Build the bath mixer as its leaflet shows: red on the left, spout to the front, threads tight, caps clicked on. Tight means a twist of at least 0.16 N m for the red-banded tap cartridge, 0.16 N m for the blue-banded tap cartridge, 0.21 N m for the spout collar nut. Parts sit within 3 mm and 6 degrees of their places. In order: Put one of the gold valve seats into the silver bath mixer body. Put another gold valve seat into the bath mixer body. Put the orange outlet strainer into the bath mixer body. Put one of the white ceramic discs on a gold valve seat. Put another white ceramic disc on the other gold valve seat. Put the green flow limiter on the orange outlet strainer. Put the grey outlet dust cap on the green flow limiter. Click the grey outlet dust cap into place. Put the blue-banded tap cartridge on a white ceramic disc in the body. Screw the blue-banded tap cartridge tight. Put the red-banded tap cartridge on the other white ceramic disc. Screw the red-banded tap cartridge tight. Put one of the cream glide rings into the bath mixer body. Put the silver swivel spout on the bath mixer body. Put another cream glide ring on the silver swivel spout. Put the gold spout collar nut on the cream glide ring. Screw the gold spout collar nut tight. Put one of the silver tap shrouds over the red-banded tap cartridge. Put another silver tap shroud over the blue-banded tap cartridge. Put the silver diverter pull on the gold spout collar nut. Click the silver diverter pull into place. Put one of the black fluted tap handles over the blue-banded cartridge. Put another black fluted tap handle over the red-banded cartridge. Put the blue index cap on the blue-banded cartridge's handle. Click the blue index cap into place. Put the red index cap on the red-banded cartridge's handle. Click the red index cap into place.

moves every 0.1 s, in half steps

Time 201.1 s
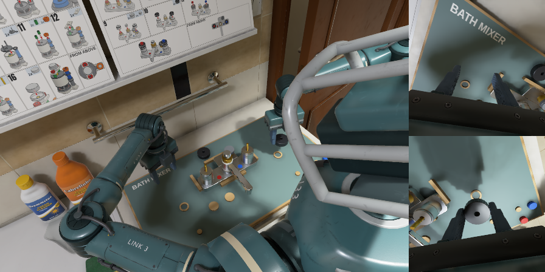C546 R547683414501600499598500521045e618608414 L452686385500600499568501573061e433627313

R408454485e411470505
R406462482500500500500
R414474484
R430488487
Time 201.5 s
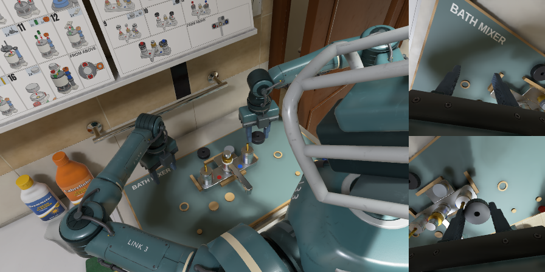C546 R527675410501600500598499521045e599603414 L452686385500600499568501573061e433627313

R455496493
R482500497
hold
R500500500
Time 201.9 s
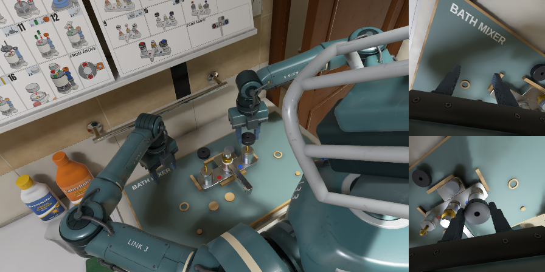C546 R521674409501600499598499521045e593603414 L453686385500600499568501573061e433627313

hold
R500504500
R500508500
R500512500500506500500
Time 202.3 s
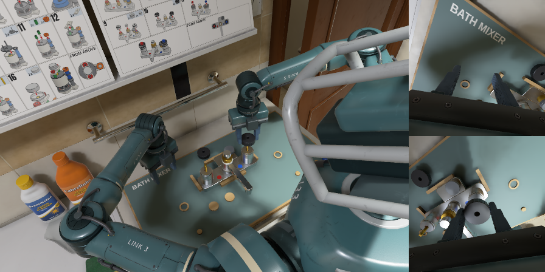C546 R521676409501600500598499520045e593604414 L452686385500600499568501573061e433627313

R498512501501518502500
R500514500501526502500
R500516500500526500500
R500522500500524500500
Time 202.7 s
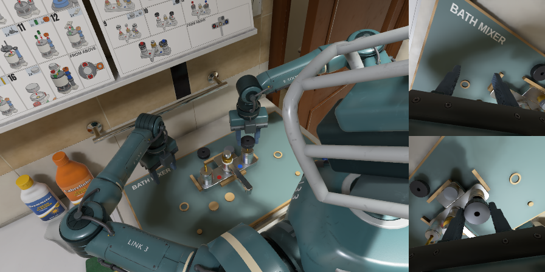C546 R521679409500600500600500502045e593605414 L452686385500600499568501573061e433627313

R500526500500518500500
R500526500500510500500
R500520500
R500512500500502500500
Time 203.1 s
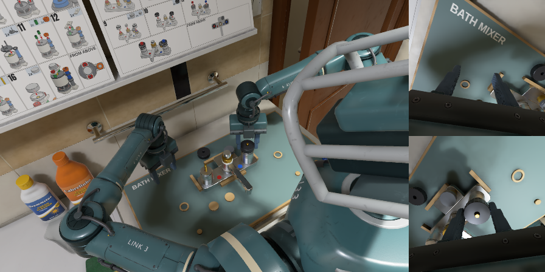C546 R521684409500600500600500495045e592607415 L452686385500600499568501573061e433627313

hold
hold
R500500500500500500510
R500500500500500500508
hold
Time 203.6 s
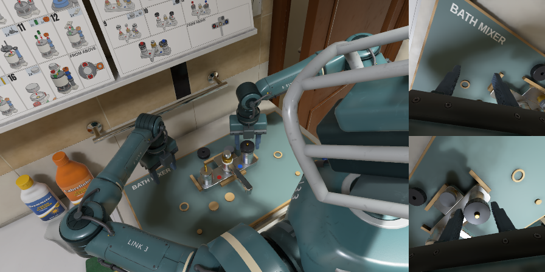C546 R521684409500600500600500495053e592607415 L452686385500600499568501573061e433627313

hold
R500496500e499490498 L502500503
R503478501500502500500 L516502518
R507460500500506500500 L532506536
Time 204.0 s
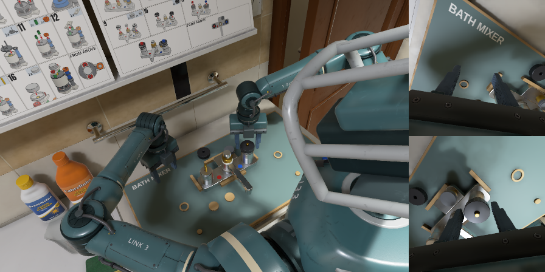C546 R521682409500600500600500494053e592606414 L454686386500600499568500573061e434627315

R533460500500510500500 L550512556
R561470499500512500500 L559520571
R586488498500512500500 L565526577
R600504498500512500500 L567528576
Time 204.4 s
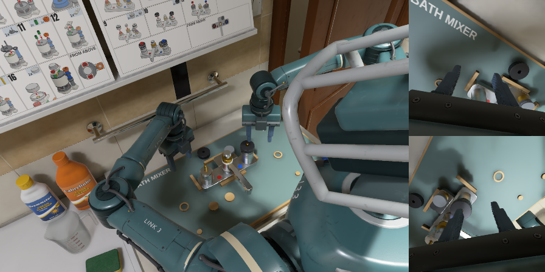C546 R533676409500600500599500486053e605602414 L466690401500600499568501573061e443629330

R605516497499514498500e600504489 L567528576
R604522496499514498500 L562528572
R601528495499512498500 L550524561
R600532498499512498500 L538516545
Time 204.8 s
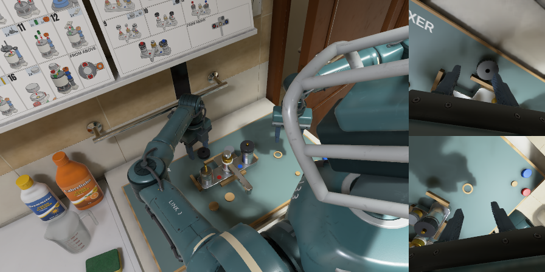C546 R556681408500600500597500476053e627605411 L479696416500600499568501573061e459633345

R598538497500514500500 L520508525
R595542497500514500500
R592548496499512498500
R586550498501512497500e581558449
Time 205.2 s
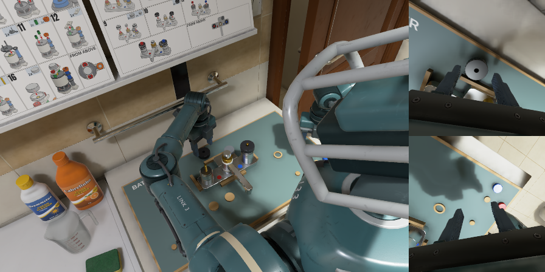C546 R577690408500600499594500467053e648614402 L481697419500600499568501573061e463633347

R570548498502510499500
R554540499500508500500
R526522500
R507508500
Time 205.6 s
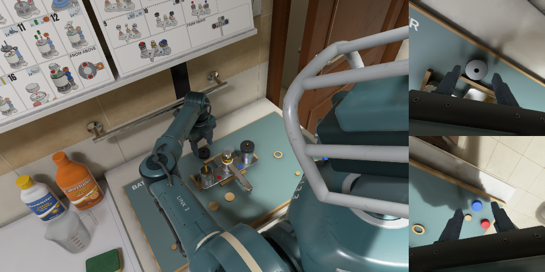C546 R589698407500600500592500461053e659622394 L481697419500600499568501573061e463633347

hold
hold
L500516500
L500532500
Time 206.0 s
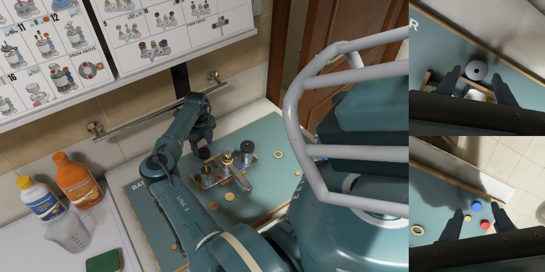C546 R589698407500600500592500461053e659622394 L481698419500600499568501573061e463634347

L500534500498500501500
L500524500
hold
L500504500
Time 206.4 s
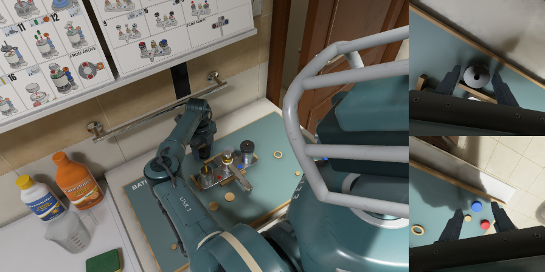C546 R589698407500600500592499461053e659622394 L481704419499600499568502573061e465636348

hold
hold
R500500500500500500482 L500498500500500500460
L500498500500500500460
L500500500500500500460
